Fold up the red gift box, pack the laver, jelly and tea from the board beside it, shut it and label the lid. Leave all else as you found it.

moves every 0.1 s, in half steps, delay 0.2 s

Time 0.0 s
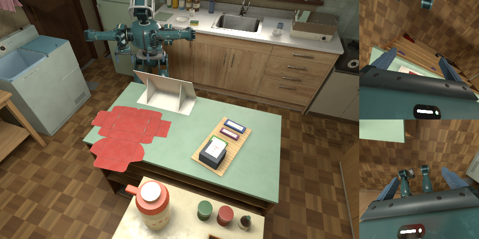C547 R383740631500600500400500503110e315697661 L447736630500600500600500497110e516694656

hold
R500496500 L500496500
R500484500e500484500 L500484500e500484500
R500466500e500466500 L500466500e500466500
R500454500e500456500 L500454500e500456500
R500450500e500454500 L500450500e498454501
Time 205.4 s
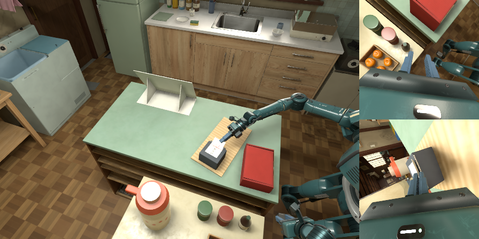C547 R554750434425552459545586526003e667710476 L600733325492582557599500514031e658698241

R501500502
R501492502
R502482503
R502470503
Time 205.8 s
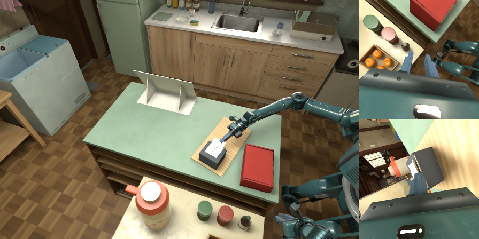C547 R554750434425552459545586526000e666709476 L600733325492582557599500514031e658698241

R504462502
R507452503
R511444505
R512436507
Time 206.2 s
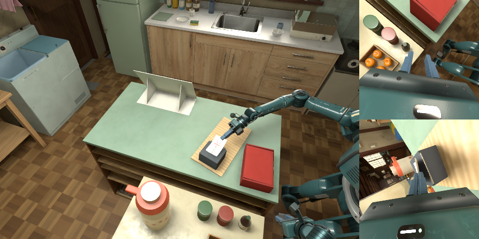C547 R554743434425553459546585525000e667705478 L600733325492582557599500514031e658698241

R512434507
R509438503
R507446503
R504470499
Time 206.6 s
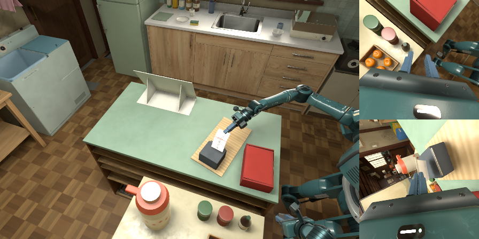C547 R557729436425553460546585525000e669698480 L600733325492582557599500514031e658698241

R502488499
R500500500
hold
B500500499
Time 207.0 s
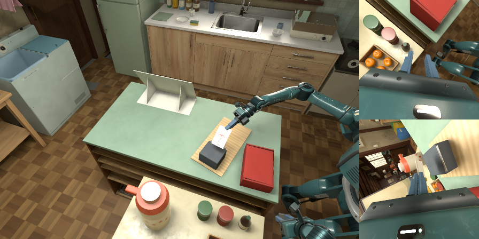C547 R558723436425553460547585525000e670695481 L600733325492582557599500514031e658698241

B498503491
B493509475
B489515458
B486520445
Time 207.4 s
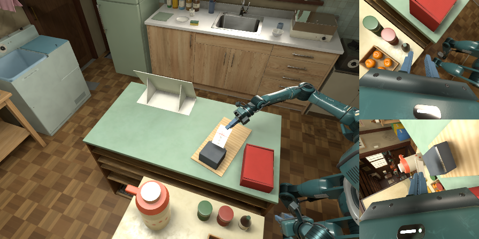C547 R558724437425553460547585525000e672695481 L600733326492582557599500513031e657698241

B485523437
B484524433
B485523437
B486520445
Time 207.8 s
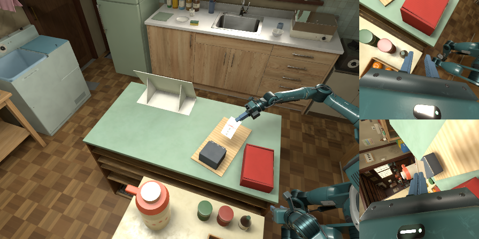C547 R577723453419553474550585516000e693695477 L598733336503582557600500495031e641698242

B489515457
B493509473
hold
hold
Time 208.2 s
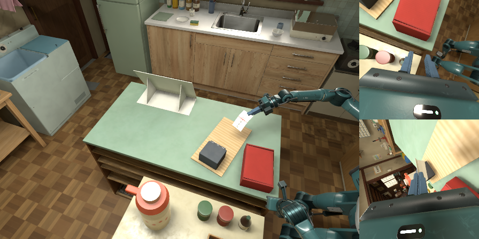C547 R595723464416553487552585508000e715695469 L598733345511582556598500480031e625698247

hold
hold
hold
R503502491500504500500 L498500508499506503500
